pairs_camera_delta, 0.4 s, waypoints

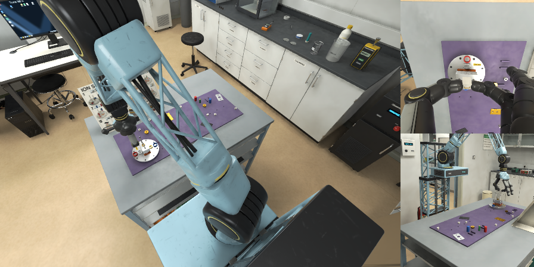R -343 34 934, 0 60 80, -53 -68 52, 14, tips 0 -20 157, 30 94 176, 0 17 159, -30 96 176. Base. Camera 913, 0 -61 -80

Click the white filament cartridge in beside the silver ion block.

position x=+0 y=+25 z=+32 rotation rx=+1.8 ry=-2.5 rz=+1.7 grip=-14 thumb thumb_x=+0 thumb_y=+11 thumb_z=-5 index index_x=+0 index_y=+0 index_z=+0 middle middle_x=+0 middle_y=-19 middle_z=-11 ring ring_x=+0 ring_y=+0 ring_z=+0
